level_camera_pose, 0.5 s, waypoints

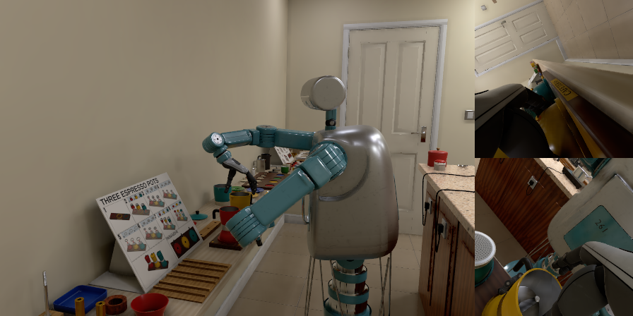R 11 373 1520, 1 100 -1, 99 -1 -13, 96, tips 15 -9 124, 24 103 125, 6 103 126. L 14 507 1515, -76 34 56, -59 0 -81, 76, tips 14 -3 125, 23 -97 127, 5 -92 125. Base. Camera 551, 0 16 99, 100 0 0
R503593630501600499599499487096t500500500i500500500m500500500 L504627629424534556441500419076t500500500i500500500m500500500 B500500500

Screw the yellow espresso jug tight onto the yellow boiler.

R502599631500600500600500500066t500513502i500495501m500486500 L503627629424534555441500419062t501458493i499513502m501522497
